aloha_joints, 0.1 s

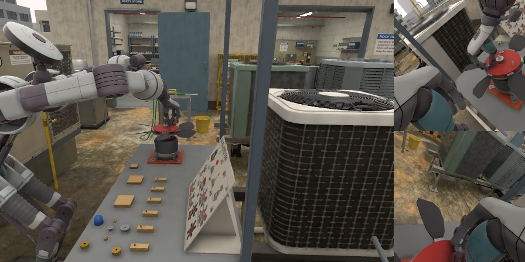R joints 137 17 -106 94 79 -48 43, 760 187 209, 0 0 -100, 73 68 0, 9, tips 21 41 152, 34 70 154, 9 70 154. L joints 150 84 -101 115 97 -67 5, 637 413 330, 1 0 -100, -89 46 0, 27, tips 21 -35 153, 34 -81 155, 9 -82 155. Torso joints 378. Base. Camera 752 -1294 637, 10 94 -31, 99 -10 2
[2.617, 1.459, -1.765, 2.007, 1.687, -1.174, 0.096, 0.22, 0.021, -0.035, 0.153, 0.034, -0.081, 0.155, 0.009, -0.082, 0.155, 2.387, 0.290, -1.850, 1.645, 1.386, -0.829, 0.746, 0.08, 0.021, 0.041, 0.152, 0.034, 0.070, 0.154, 0.009, 0.070, 0.154, 0.378, 0.000, 0.000, 0.000]

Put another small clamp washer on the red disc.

[2.617, 1.459, -1.765, 2.007, 1.687, -1.174, 0.096, 0.22, 0.022, -0.035, 0.153, 0.033, -0.081, 0.155, 0.009, -0.082, 0.155, 2.387, 0.290, -1.850, 1.645, 1.385, -0.829, 0.747, 0.08, 0.021, 0.040, 0.152, 0.034, 0.071, 0.154, 0.009, 0.071, 0.154, 0.378, 0.000, 0.000, 0.000]
